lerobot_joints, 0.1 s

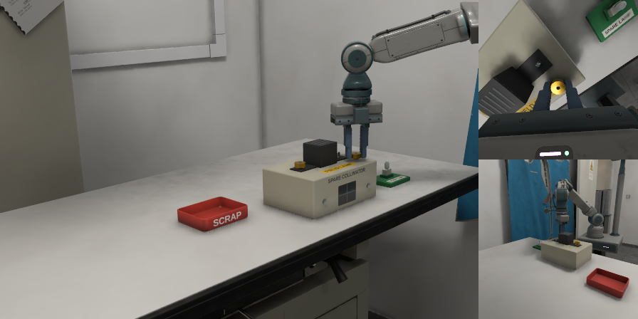R joints 52 45 73 96 -45 74 -107, 570 -48 114, 0 -1 -100, -68 -73 0, 24. Torso joints 398. Camera -75 1117 431, 64 -73 -24, -76 -65 -4
{"j1.pos": 52.0, "j2.pos": 45.2, "j3.pos": 73.1, "j4.pos": 96.0, "j5.pos": -45.5, "j6.pos": 74.0, "j7.pos": -106.7, "grip.pos": 22, "t1.pos": 398.0}

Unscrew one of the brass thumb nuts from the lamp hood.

{"j1.pos": 51.9, "j2.pos": 45.5, "j3.pos": 72.6, "j4.pos": 96.5, "j5.pos": -45.8, "j6.pos": 73.2, "j7.pos": -106.4, "grip.pos": 14, "t1.pos": 398.1}
